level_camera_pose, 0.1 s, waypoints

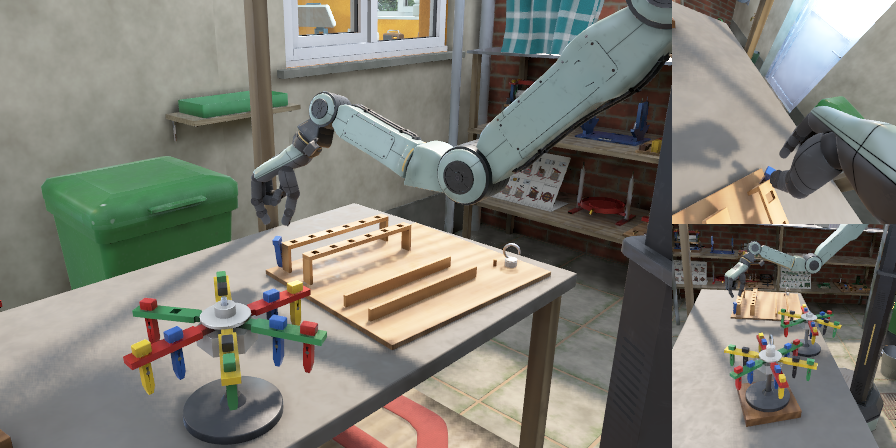R -138 440 1253, 0 100 -2, -96 0 28, 13, tips 19 34 149, 20 78 150, 8 53 90, -13 48 79. Base. Camera 582, -1 34 94, 100 2 0
R465610563500600498404500528013t500500500i500500500m500500500r500500500 B500500500

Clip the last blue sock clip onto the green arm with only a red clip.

R466612565500600500404500528013r500500499
